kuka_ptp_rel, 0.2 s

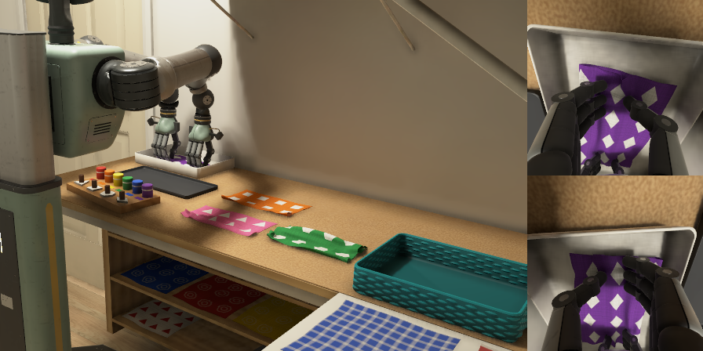R joints 98 -3 -122 55 -68 27 -26, 628 -15 807, -4 0 -100, -100 7 4, 24, tips 0 -21 145, 23 19 147, 0 20 147, -23 20 147. L joints 99 13 -120 60 -71 22 -46, 650 159 807, -4 1 -100, 100 -8 -4, 24, tips 0 21 145, 23 -20 147, 0 -20 147, -23 -20 147. Torso joints 647. Base. Camera -1023 -1267 1373, 82 49 -28, 52 -85 3

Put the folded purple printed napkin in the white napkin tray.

R: PTP_REL {A1 -0.38, A2 -0.18, A3 -0.19, A4 -0.40, A5 0.23, A6 -0.07, A7 -0.08}
R: GRIP(23.5)
L: PTP_REL {A1 -0.38, A2 -0.15, A3 -0.08, A4 -0.32, A5 0.25, A6 -0.12, A7 -0.04}
L: GRIP(23.6)
